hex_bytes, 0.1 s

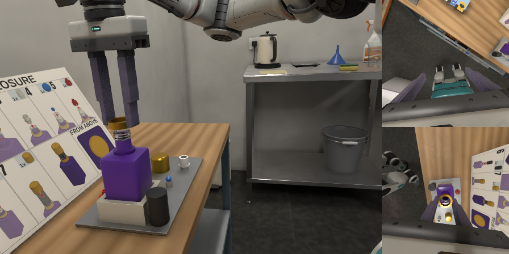R -134 132 494, 0 100 0, -89 0 46, 43. L 84 -58 61, 0 100 0, -44 0 90, 128. Base. Camera 326, -2 30 95, 100 6 0

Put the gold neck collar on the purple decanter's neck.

7FD7FC814800800800AFA800800800800800800000800800800
